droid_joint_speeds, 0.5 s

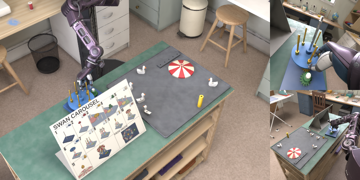R joints 64 131 -106 94 -124 60 -37, -17 -701 898, 15 -32 -94, -88 -47 3, 16, tips 13 19 105, 13 60 105, 5 36 62, -8 33 55, -18 33 50. Torso joints 620. Base. Camera 262 -1897 2197, -1 68 -74, 100 2 0

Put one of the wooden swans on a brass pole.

[-0.14, 0.13, 0.12, 0.43, -0.07, -0.06, -0.30, 0.79, 0.000, 0.000, 0.000, 0.000, 0.000, 0.000, 0.000, 0.000, 0.000, 0.000, 0.000, 0.000, 0.000, 0.000, 0.000, 0.001, 0.000, 0.000, 0.000]
